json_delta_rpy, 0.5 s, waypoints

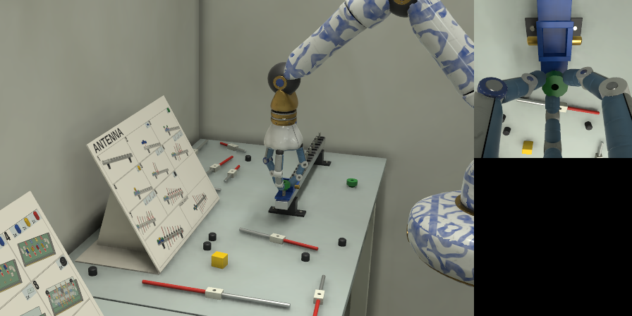R 529 -84 102, -2 -5 -100, -87 50 -1, 22, tips 0 -17 146, 18 11 146, -17 9 146. Base. Camera 198 1488 713, 26 -91 -33, -96 -28 2

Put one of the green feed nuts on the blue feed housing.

{"arm": {"position": {"x": -0.3, "y": -0.7, "z": -12.7}, "rotation": {"roll": 0.0, "pitch": -0.1, "yaw": 0.0}, "grip": 0.07, "thumb": {"thumb_x": 0.0, "thumb_y": 1.6, "thumb_z": -1.0}, "index": {"index_x": -2.2, "index_y": -2.0, "index_z": -1.5}, "middle": {"middle_x": 2.8, "middle_y": -1.1, "middle_z": -1.5}}, "base": {"forward": -0.1, "left": 0.1, "turn_left": 0.0}}
